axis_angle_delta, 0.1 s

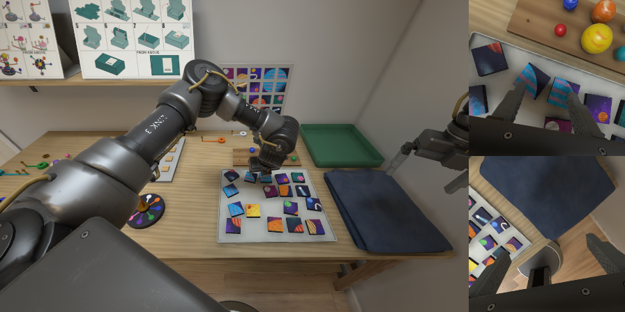R 589 -232 271, 0 0 -100, 0 -100 0, 110. L 598 182 71, 36 27 -89, 59 -81 -1, 60. Base. Head 29 43. Camera 123 40 609, 64 35 -68, 48 -88 0

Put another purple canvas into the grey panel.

right position: 0.0 0.0 0.0
left position: 2.4 -5.2 -1.1; rotation: -0.74 0.53 0.41 1.2
base: 0.0 0.0 0.0
